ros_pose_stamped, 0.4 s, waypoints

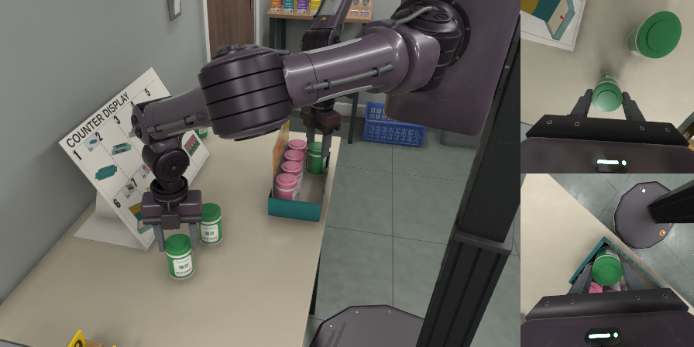R 325 -92 86, 0 0 -100, -87 50 0, 53. L 441 389 82, 0 0 -100, -85 -52 0, 54. Base. Camera -20 898 712, 39 -73 -57, -89 -46 0
right_pose: {position: {x: 0.3253, y: -0.0920, z: 0.0855}, orientation: {x: 0.499, y: -0.867, z: 0.001, w: 0.000}}
right_gripper: {position: 0.0530}
left_pose: {position: {x: 0.4406, y: 0.3888, z: 0.0821}, orientation: {x: -0.872, y: 0.489, z: -0.001, w: 0.000}}
left_gripper: {position: 0.0536}
base: {forward: 0.0000, left: 0.0000, turn_left: 0.000}

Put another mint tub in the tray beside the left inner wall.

right_pose: {position: {x: 0.3255, y: -0.0915, z: 0.0842}, orientation: {x: 0.499, y: -0.867, z: -0.001, w: 0.002}}
right_gripper: {position: 0.0680}
left_pose: {position: {x: 0.4408, y: 0.3886, z: 0.0820}, orientation: {x: -0.872, y: 0.490, z: -0.001, w: 0.000}}
left_gripper: {position: 0.0462}
